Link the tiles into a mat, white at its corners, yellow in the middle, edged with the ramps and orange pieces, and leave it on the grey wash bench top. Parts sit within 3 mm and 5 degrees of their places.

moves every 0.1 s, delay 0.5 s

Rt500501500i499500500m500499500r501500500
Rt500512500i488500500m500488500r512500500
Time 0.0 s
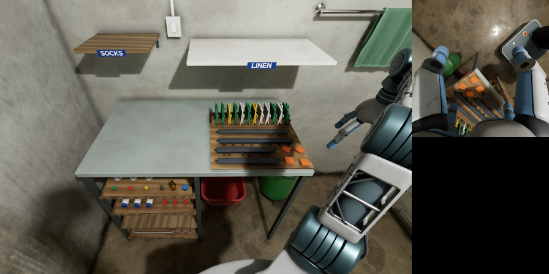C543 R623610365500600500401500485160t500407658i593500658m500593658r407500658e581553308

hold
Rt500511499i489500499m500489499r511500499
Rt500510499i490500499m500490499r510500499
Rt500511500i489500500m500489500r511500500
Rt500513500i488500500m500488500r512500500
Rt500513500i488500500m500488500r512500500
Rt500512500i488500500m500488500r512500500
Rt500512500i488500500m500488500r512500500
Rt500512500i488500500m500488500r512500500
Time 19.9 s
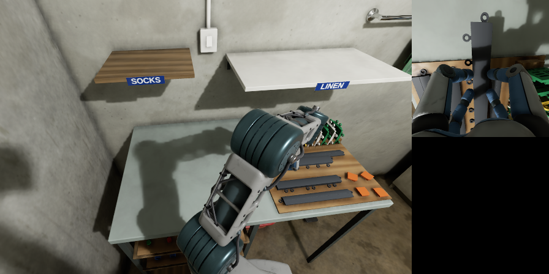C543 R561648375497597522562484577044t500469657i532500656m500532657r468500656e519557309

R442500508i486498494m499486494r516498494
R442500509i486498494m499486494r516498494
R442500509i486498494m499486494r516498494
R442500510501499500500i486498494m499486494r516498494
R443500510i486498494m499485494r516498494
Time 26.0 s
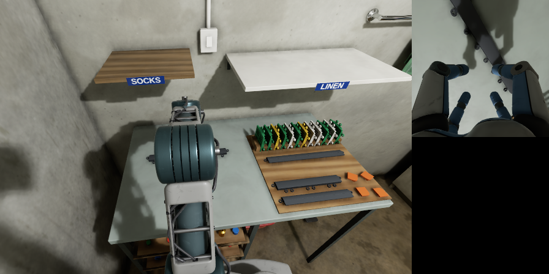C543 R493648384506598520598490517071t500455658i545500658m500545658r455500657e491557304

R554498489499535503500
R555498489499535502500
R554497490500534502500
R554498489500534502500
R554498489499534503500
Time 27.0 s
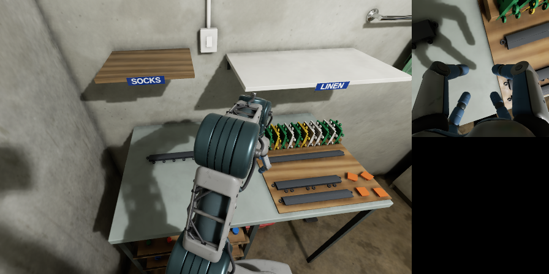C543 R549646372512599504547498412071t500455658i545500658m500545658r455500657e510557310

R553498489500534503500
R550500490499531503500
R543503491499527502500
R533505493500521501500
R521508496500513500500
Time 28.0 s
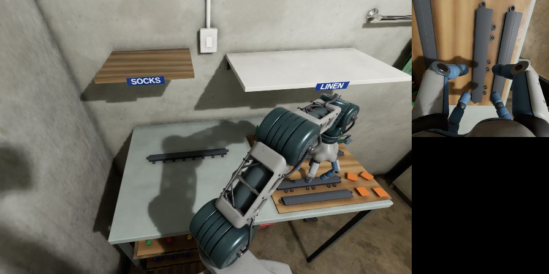C543 R598646361500600494441495419071t500455658i545500658m500545658r455500657e542566324

R500508501
R500516502501499500500
R500523502
R500525502
R500522501
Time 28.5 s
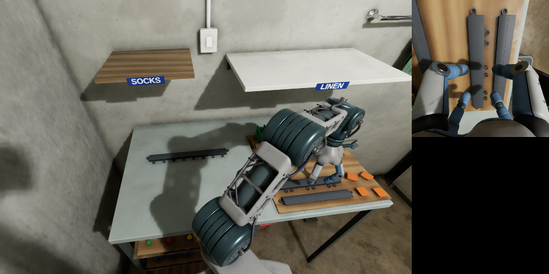C543 R600648361500600494438495421071t500455658i545500658m500545658r455500657e543567324

R500516501
R500509500
hold
hold
Rt500506500i495500500m500495500r505500500
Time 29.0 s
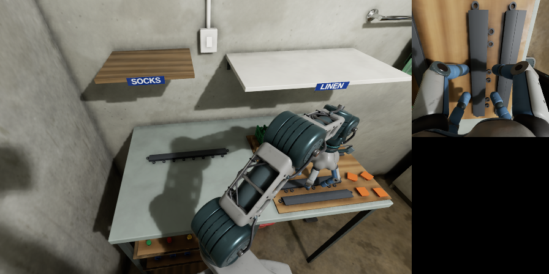C543 R600657362500600495439496421071t500455658i545500658m500545658r455500657e545570325

hold
Ri495500500m500495500
Rt500506500i495500500m500495500r504500500
Rt500506500i495500500m500495500r504500500
Rt500506500i495500500m500495500r504500500
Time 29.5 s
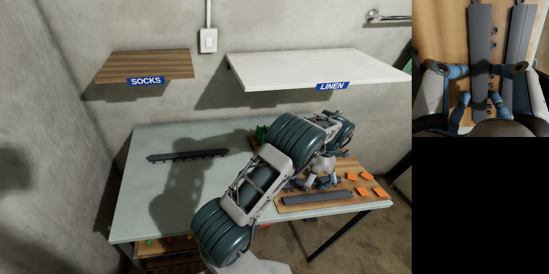C543 R600660362501600495439496421066t500458658i543500658m500543658r457500657e545570325

Rt500501500i495500500m500495500r504500500
Ri500500499m500500499r504500501
Rt500503499i498500499m500498499r501500500
Rt500508497i491500497m500491497r507500497
Rt500512496i483500495m500483495r514500495
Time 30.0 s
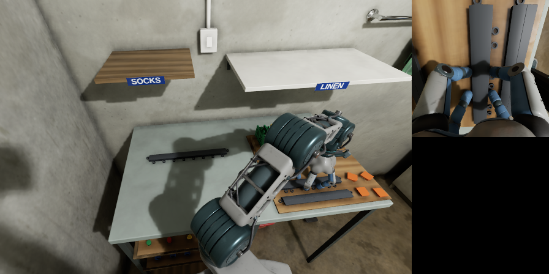C543 R600660362501600495439497421053t500464658i537500658m500536658r463500657e545570325

Rt500514495i479500493m500480493r518500493
hold
Ri482500493
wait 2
R500494500
R500486500
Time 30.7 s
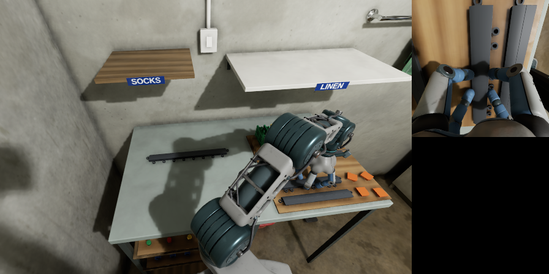C543 R600660362501600495439497421045t500469656i534500657m500533657r469500656e545570325

R500477500500500499500
R497472500500499499500
R489475500500497500500
R480482500500495500500
R468490499500492500500e476494489
R456495499500488500500
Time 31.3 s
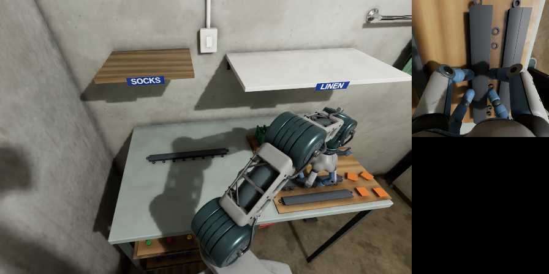C543 R600655362501600495439497421045t500470656i534500657m500533657r469500656e544568325

R448498498499486500500
R445500498499485500500
R443501498500485500500
R442500498500485501500
R442500498500485501500
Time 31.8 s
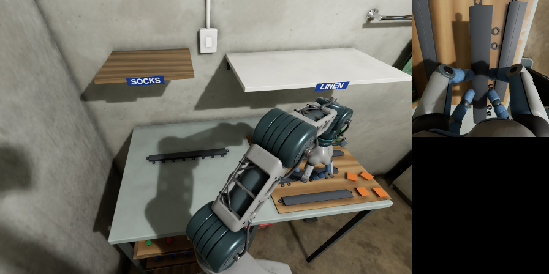C543 R587647361502600496449497414045t500469656i534500657m500533657r469500656e533564319

R443501498499485500500
R443500498500485500500
R443500498500485501500
R443500498500485501500
R443500498499485500500
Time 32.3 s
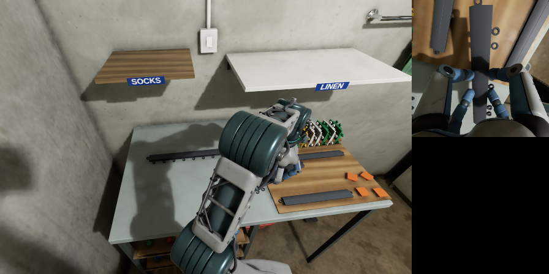C543 R558647360503600496474497404045t500470656i534500657m500533657r469500656e515558309

R443500498499485500500e480502486
R443500499500485501500
R443500498500485501500
R443501498500485500500
R444501498500485500500
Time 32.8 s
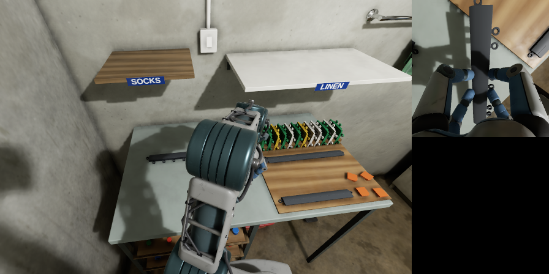C543 R528648359504600497501497400045t500470656i534500657m500533657r469500656e502555300

R443500498500485501500
R443500498500485501500
R443501498500485500500
R443501498500485500500
R443500499500485501500
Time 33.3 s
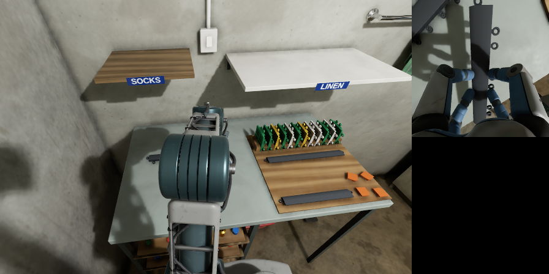C543 R499648359505600498528496404045t500469656i534500657m500533657r469500656e492555294

R444500498500485501500
R444500498500485501500e479510503
R444501498500485500500e476513505
R445502498500485500500
R453507499500487501500
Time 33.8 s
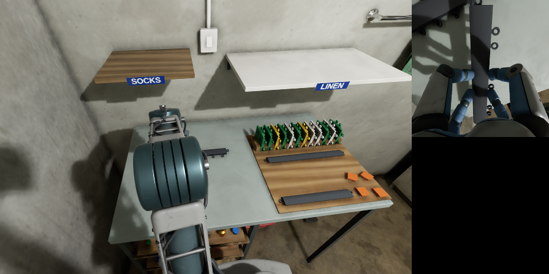C543 R469648358506600499553496415045t500469656i534500657m500533657r469500656e483557294

R464512499500490501500
R477519500500494501500
R486523500501497501500
R493522500500498501500i484500494m499483494
R497516499500499501500
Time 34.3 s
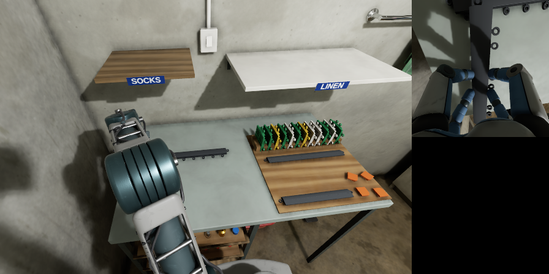C543 R441650357506600500573495432045t500469656i534500657m500533657r469500656e471563297

R499508500
hold
hold
hold
hold
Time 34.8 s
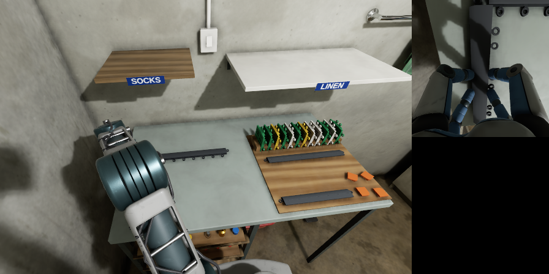C543 R433660356505600500578496437045t500469656i534500657m500533657r469500656e466567301

R501502501
R501504502500499500500
R501503503
R500501504
R500501504
R499501504
hold
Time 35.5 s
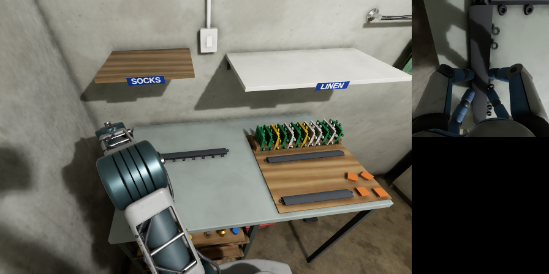C543 R433661357505600500578497437045t500469656i534500657m500533657r469500656e466567301

R500501501
Ri484499494m499484494
hold
hold
Rt500505498i492500497m499492497r507500497
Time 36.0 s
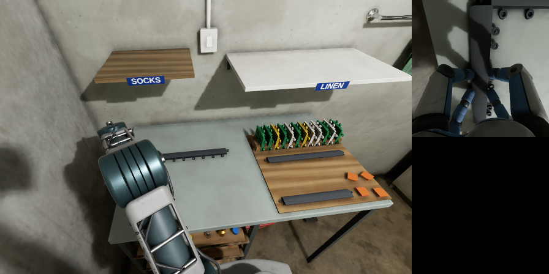C543 R433662359505600500578497438045t500470656i534500657m500533657r469500656e465568303

Rt500501500i501500500m500500501r499500500
Rt500498500i502500500m500502500r498500500
Rt500495500i504500500m500504500r495500500
Rt500487501i510500500m500510500r488500501
Rt500485501i511500500m500512500r485500501
Rt500489501i507500500m500508500r490500501
Rt500496500i502500500m500503500r496500501
hold
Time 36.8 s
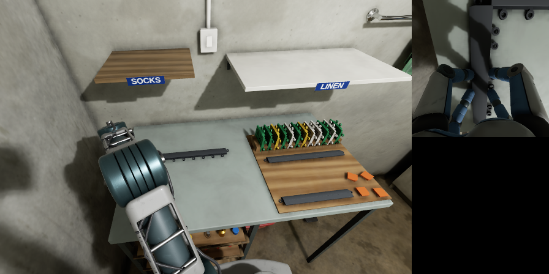C543 R433662359505600500578497438047t500469656i536500657m500535657r468500656e465568303

Rt500501500
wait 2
R501496499
R502489497500501500500
R502484496
R502484496500501499500
R501489497
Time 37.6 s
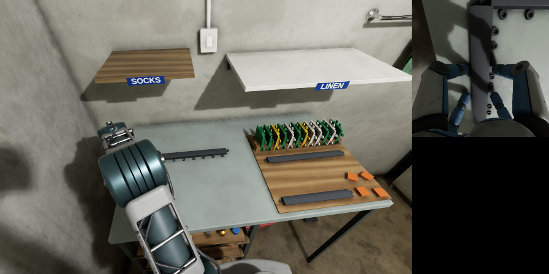C543 R433662359505600501578497438071t500455657i545500657m500545657r455500657e465568303

R500495498
hold
hold
hold
Rt500474501i494500502r485500501
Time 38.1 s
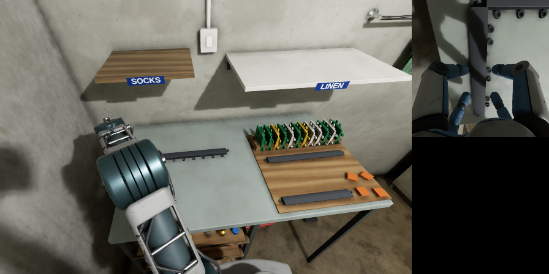C543 R434656357506600501577496436071t500455657i545500657m500545657r455500657e467566300

hold
Rt500476500i486500497r485500501
Rt500484499i486500496r485500499
Rt500488500i486500496r486500499
Rt500489500i486500495r488500499
Rt500491499i487500494r492500500
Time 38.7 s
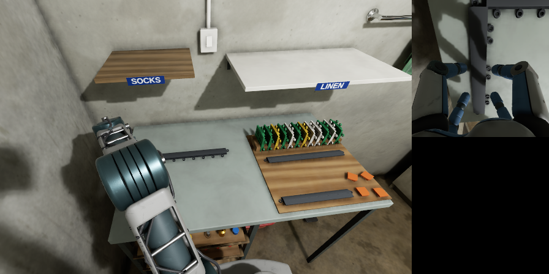C543 R433655357506600500577496437090t500436659i542500658m500545657r446500658e467565300

Ri487500494r495500500
Ri487500493r495500500
Rt500499500i488500493r495500500
Ri488500492
Ri489500491r496500500
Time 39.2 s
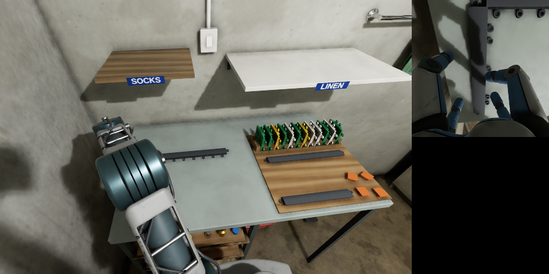C543 R433655357506600500577496437111t500416658i522500652m500545657r428500658e467565300

Ri489500491r496500500
R502495500i490500491r496500500
R504488501i490500490r496500500
R512483503501500498500i491500490r496500500
R523481505501500495500i491500490r496500500
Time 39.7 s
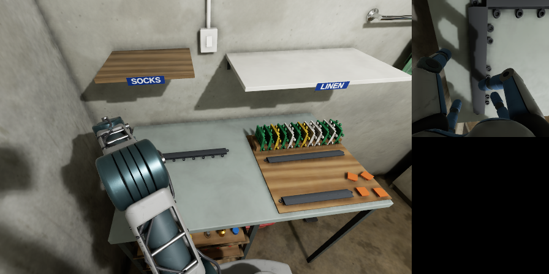C543 R433655357506600500577496437114t500413657i504500642m500545657r422500658e467565300

R536482507501500492500i492500489r496500500
R547485510501500490500i492500489
R554489511501500489500i493500489
R556490512501500488500i494500489
R556490512501500487500i494500488
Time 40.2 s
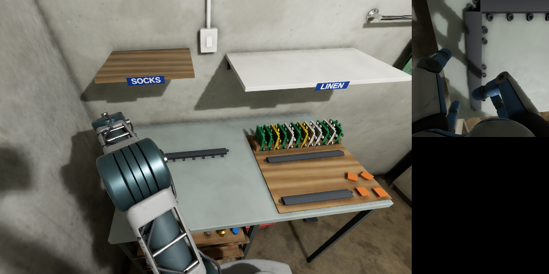C543 R439649358509600501577494437114t500413657i490500628m500545657r415500658e469563298

R556490512501500487500i495500488
R557490512501500487500i496500490
R557491512501501487500i498500492
R557491512501500486500i500500493
R557491512501500486500
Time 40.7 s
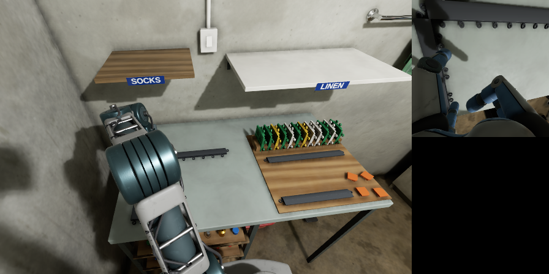C543 R466643364526596503575482436114t500413657i480500612m500545657r413500658e473559300

R557490512501500487500
R557491512501500487500e508502512
R557491513501500487500
R556491512502500487500
R557490513502500487500
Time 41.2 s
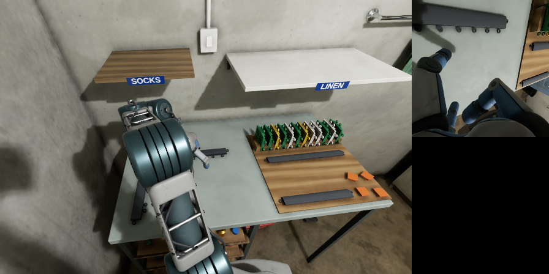C543 R495637370547588505569467436114t500413657i476500599m500545657r413500658e478558307

R557490512501500487500
R556490512501500488500
R557491512502500488500
R556491512502499487500
R556491513501499487500
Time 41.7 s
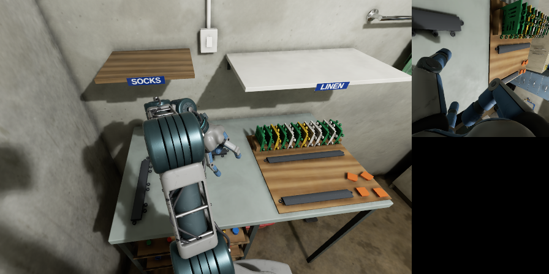C543 R525632376564576507560454435114t500413657i477500598m500545657r413500658e484558313

R556491513501500488500
R557491512502500488500
R556491514502499488500
R554492517502499488500
R550493524501500489500
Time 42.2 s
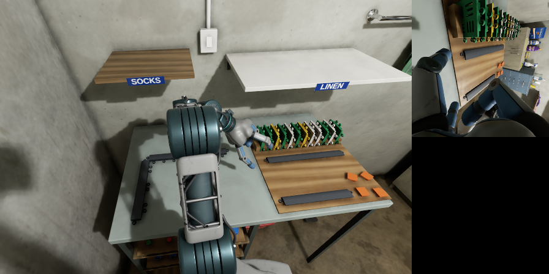C543 R554627382579560508550444434114t500413657i477500598m500545657r413500658e493560321

R544495532501500490500
R534497542501499493500
R523500549501499495500
R513501550
R506503546
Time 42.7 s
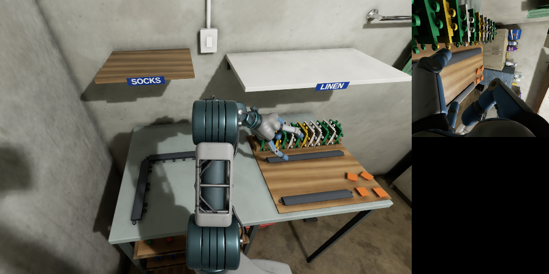C543 R583622390590543508537436433114t500413657i477500598m500545657r413500658e504564333

R503502536
R501502525
R500501515
hold
hold
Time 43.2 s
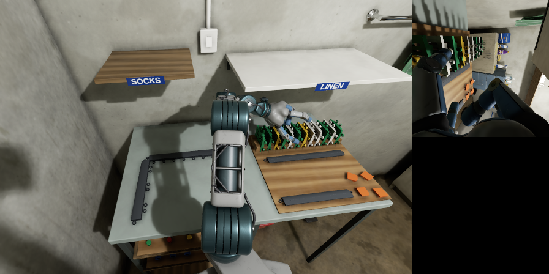C543 R594621413593537508532434432114t500413657i477500598m500545657r413500658e513577353

hold
Rm500494502
hold
Rm500486497
Rm500486496
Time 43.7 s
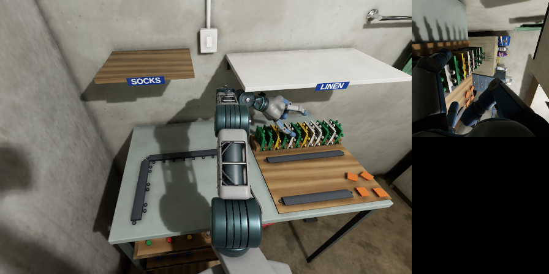C543 R595622421593536509532434432114t500413657i477500598m500545657r413500658e515583359

Rm500486496
Rm500486495
Rm500487494
Rm500487494
Rm500487493
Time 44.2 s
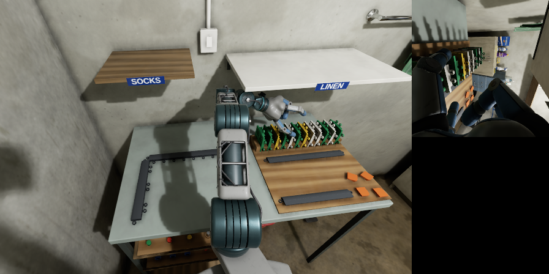C543 R595622421593536509532434432102t500413657i477500598m500534656r413500658e515583359

Rm500488493
Rm500488492
Rm500489492
Rm500489491
R502503501500500501500m500490491
